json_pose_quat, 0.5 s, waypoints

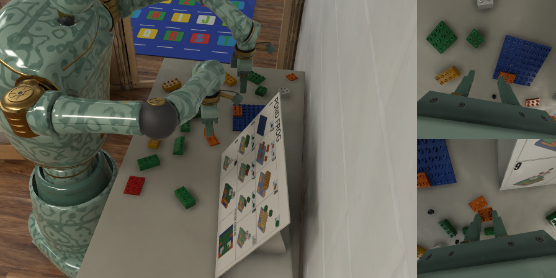R 490 40 813, 0 0 -100, 24 -97 0, 25. L 564 277 814, 1 0 -100, 15 -99 0, 52. Base. Camera 678 -943 1790, -13 69 -71, 98 19 0
{"right": {"position": [0.490, 0.040, 0.813], "rotation": [0.002, 0.993, 0.122, 0.001], "gripper": 0.025}, "left": {"position": [0.564, 0.277, 0.814], "rotation": [0.002, 0.997, 0.076, 0.003], "gripper": 0.052}, "base": [0.000, 0.000, 0.000]}

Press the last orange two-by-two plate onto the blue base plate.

{"right": {"position": [0.490, 0.041, 0.813], "rotation": [0.002, 0.993, 0.122, 0.002], "gripper": 0.000}, "left": {"position": [0.564, 0.278, 0.814]}, "base": [0.041, 0.031, 0.018]}
